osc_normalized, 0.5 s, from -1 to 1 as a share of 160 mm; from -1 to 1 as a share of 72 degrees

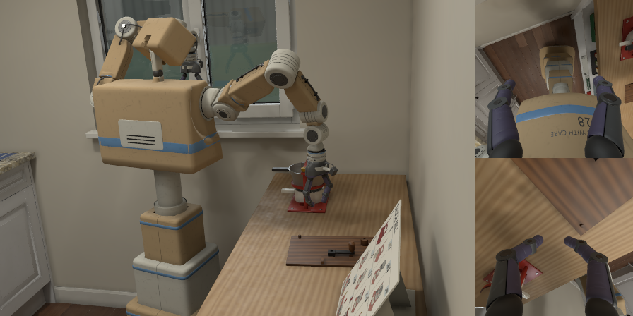R 56 -584 123, 1 0 -100, -88 47 -1, 34, tips 0 -26 146, 0 25 146. L 280 39 422, 0 0 -100, 0 -100 0, 126, tips 0 75 146, 0 -74 147. Base. Camera -1490 -1182 783, 83 48 -29, 48 -87 -7

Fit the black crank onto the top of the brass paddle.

[-0.624, -0.409, -0.330, -0.001, -0.003, 0.431, 0.46, 0.000, 0.000, 0.000, 0.000, 0.000, 0.000, 0.000, 0.000, 0.000, 0.000, 0.000, 0.000, -1.00, 0.000, 0.000, 0.000, 0.000, 0.000, 0.000, 0.000, 0.000, 0.000]
